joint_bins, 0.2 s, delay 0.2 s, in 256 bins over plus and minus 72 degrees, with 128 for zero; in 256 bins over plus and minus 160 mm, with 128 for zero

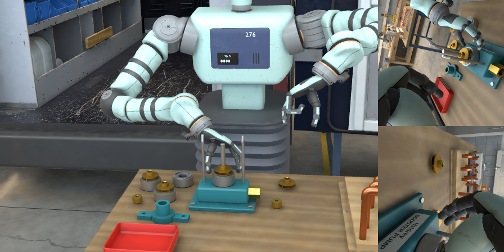R joints 44 37 -51 109 65 -55 -34, 466 -6 79, 63 14 -77, -22 98 0, 66, tips 12 0 105, 17 78 105, 4 79 105. L joints 88 74 -82 98 137 -51 -59, 532 191 238, 42 -4 -91, 9 100 0, 36, tips 12 -6 104, 13 -73 105, 5 -36 62. Torso joints 300. Base. Camera 1831 192 673, -93 -20 -32, -19 98 -4

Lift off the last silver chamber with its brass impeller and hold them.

128 128 128 127 128 128 128 210 128 128 128 128 128 128 128 128 128 128 128 128 128 128 128 128 114 128 128 128 128 128 128 128 128 128 128 128 128 128
